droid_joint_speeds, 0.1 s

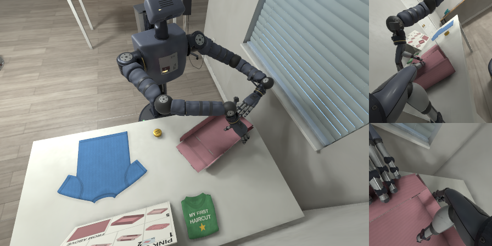R joints 87 -4 -86 54 70 -62 29, 651 126 840, -6 -4 -100, 85 52 -7, 96, tips 15 -12 123, 21 107 123, 4 106 125, -12 107 122, -29 105 102. L joints 42 53 -29 81 111 -82 -67, 538 287 819, 6 -30 -95, -17 94 -31, 96, tips 16 31 114, 25 -138 104, 4 -147 107, -17 -141 102, -37 -122 87. Torso joints 552. Base. Camera 856 -403 1677, -42 32 -85, 54 84 5

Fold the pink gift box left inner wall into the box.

[-0.01, 0.11, -0.03, 0.28, -0.11, -0.01, 0.22, 0.00, 0.000, 0.000, 0.000, 0.000, 0.000, 0.000, 0.000, 0.000, 0.000, 0.000, 0.000, 0.000, 0.000, 0.000, 0.000, 0.00, 0.00, 0.00, 0.00, 0.00, 0.00, 0.00, 0.00, 0.000, 0.000, 0.000, 0.000, 0.000, 0.000, 0.000, 0.000, 0.000, 0.000, 0.000, 0.000, 0.000, 0.000, 0.000, 0.000, 0.000, 0.000, 0.00]
